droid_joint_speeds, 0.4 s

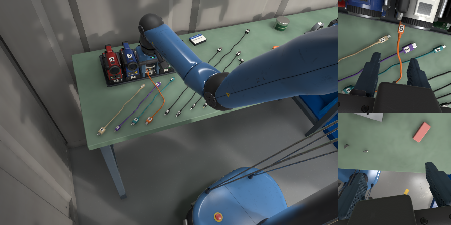R joints 44 -4 117 0 -114 -44, 310 -438 141, 0 0 -100, 0 -100 0, 94. L joints 3 25 72 2 -90 -17, 616 237 103, 12 -3 -99, -24 -97 0, 44. Torso joints 830. Base. Camera 31 575 782, 46 -35 -82, -55 -83 5

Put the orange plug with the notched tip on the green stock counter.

[0.00, 0.00, 0.00, 0.00, 0.00, 0.00, 0.00, -0.03, 0.01, -0.06, 0.00, 0.06, 0.00, 0.53, 0.000, 0.000, 0.000, 0.000]
